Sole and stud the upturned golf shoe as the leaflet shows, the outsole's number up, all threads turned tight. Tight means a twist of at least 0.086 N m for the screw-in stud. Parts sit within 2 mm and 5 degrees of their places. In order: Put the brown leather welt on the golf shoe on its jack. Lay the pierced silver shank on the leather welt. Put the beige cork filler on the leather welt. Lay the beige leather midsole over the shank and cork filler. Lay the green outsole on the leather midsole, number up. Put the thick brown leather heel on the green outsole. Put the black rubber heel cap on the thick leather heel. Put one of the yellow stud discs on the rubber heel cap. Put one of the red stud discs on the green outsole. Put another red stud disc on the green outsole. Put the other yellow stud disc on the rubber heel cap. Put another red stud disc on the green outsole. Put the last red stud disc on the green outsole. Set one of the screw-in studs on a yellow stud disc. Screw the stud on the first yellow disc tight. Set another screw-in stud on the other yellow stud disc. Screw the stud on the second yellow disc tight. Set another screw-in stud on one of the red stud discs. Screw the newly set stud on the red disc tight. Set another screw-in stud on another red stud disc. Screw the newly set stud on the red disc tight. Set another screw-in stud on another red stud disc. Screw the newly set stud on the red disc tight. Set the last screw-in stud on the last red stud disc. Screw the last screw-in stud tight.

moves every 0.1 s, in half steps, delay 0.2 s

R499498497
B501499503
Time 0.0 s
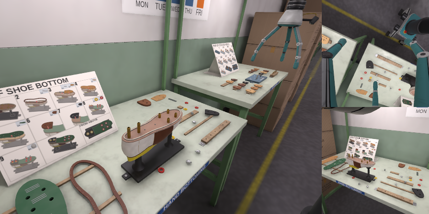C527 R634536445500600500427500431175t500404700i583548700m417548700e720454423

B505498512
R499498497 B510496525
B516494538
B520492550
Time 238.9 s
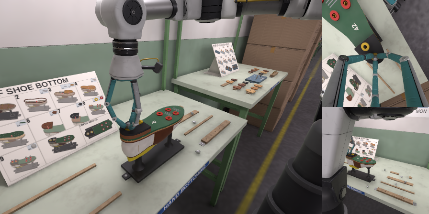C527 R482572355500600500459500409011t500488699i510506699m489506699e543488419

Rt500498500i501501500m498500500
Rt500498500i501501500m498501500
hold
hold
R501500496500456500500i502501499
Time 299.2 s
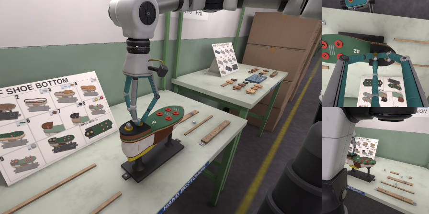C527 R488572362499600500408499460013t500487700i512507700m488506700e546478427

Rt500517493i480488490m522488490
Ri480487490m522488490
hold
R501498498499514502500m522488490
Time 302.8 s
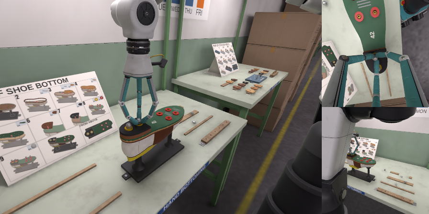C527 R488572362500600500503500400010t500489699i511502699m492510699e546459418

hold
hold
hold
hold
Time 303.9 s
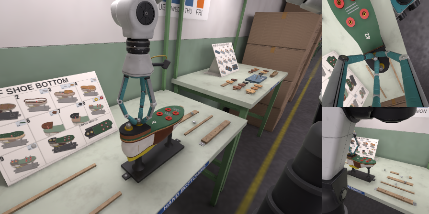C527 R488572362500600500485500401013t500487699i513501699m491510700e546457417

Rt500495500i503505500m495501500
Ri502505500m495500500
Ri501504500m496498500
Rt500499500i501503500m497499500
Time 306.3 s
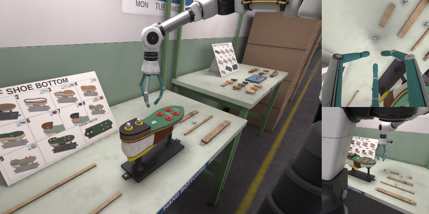C527 R493592432500600500576500435037t500475699i522512700m478513700e569478455

R503592537501476503500
R502576520
R502548507
R502524501
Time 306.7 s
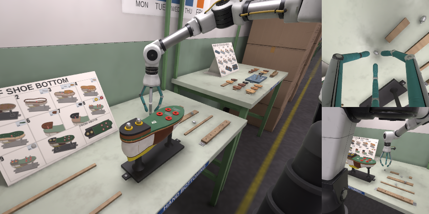C527 R494609442500600500587500451037t500475699i522512700m478513700e570491455

hold
R501500496500500500500
hold
hold
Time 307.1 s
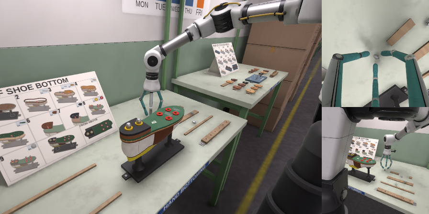C527 R494614443500600500588500452037t500475699i522512700m478513700e570495455

R497504495500508500500t500501500i498499500m501499500
R494514492500516500500t500505500i495498500m505497500
R494522492500518500500
R496526492t500502500i496498499m504498499
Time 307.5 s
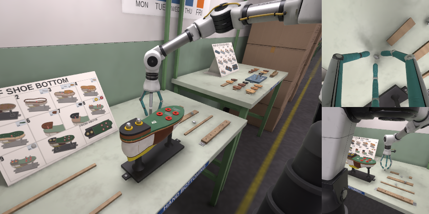C527 R493615443500600500587500450036t500475699i521512700m478512700e570495455

R499526497502506501500t500506499i492495498m507496498
R501524496t500501500i500499500m501500500
R501516498i502501501m499501501
hold
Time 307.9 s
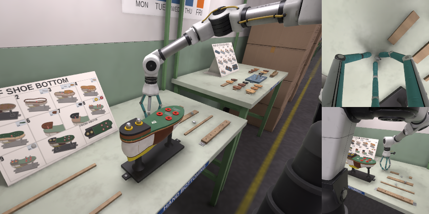C527 R493619442500600500583500444021t500482699i514508699m486508698e568499453

hold
Rt500502500i497498500m502498500
Rt500508500i495497500m504497500
Rt500510500
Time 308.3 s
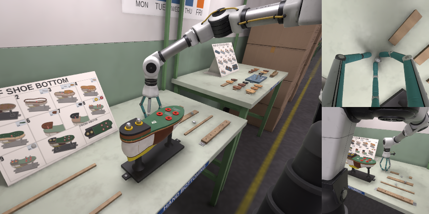C527 R493621442500600500583500444025t500481699i516509700m484510700e568500452

Rt500505500i495498500m504498500
Ri498499499m502499499
Rt500502498i493496497m507496497
Rt500503498i493496497m508496497
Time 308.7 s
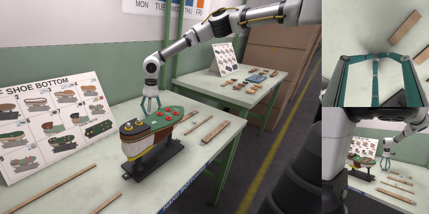C527 R493621442500600500583500444014t500489699i513507700m486508700e568500452

Rt500504499i492496498
hold
Ri492498498
R501496496m508497498
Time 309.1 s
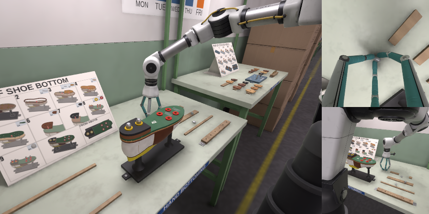C527 R493621442500600500583500444011t500491698i512505699m487506699e568500452

R501490496
R501480496
R501470498m508498498
R501464498
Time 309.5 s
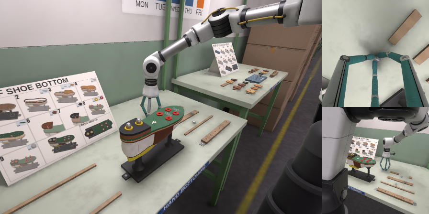C527 R493620442500600500583500444011t500491698i512505699m487505699e568499452

R501470498
hold
hold
hold
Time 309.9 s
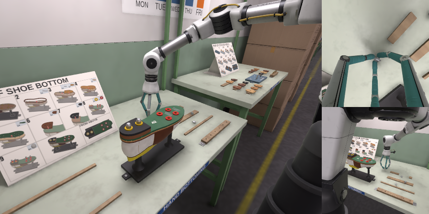C527 R493616442500600500583501444011t500491698i512505699m487505699e569497453

R501472498496494499500
R501444496492484499500
R503410490483466501500
R507394484472446501500
R512388477465432503500
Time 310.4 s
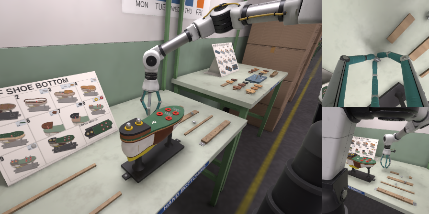C527 R492610442500600498586499449011t500491698i512505699m487506699e571493456

R512394468462426507500
R516404459460424512500
R515414452459424516500
R519424447457426522500
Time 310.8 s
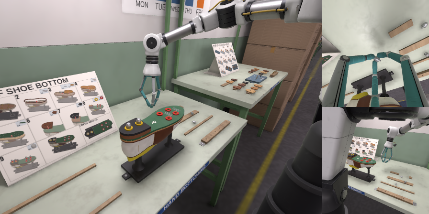C527 R494592437502598479599495486011t500491698i512505699m487506699e577490461

R519432441458426524500
R522442438457428530500
R522448432458430533500
R525456430456434538500e516534507
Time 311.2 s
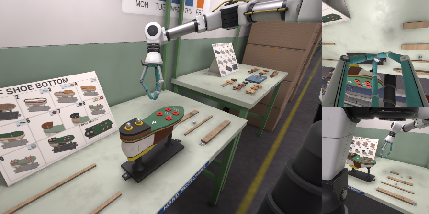C527 R497581428504591460597506524011t500491698i512505699m487506699e581492463

R524460428455436540500
R527466425454438544500
R527468418455442548500i492499497
R528472414454446552500
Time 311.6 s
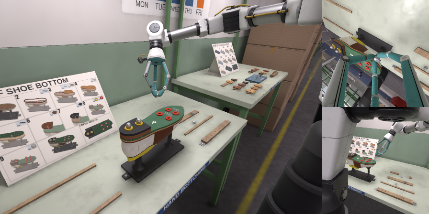C527 R501572416507580440576535555011t500491698i512505699m487506699e584497464

R532474409455448555500
R534480402454452557500i492498498
R534488395455456559500
R535510394459464554500
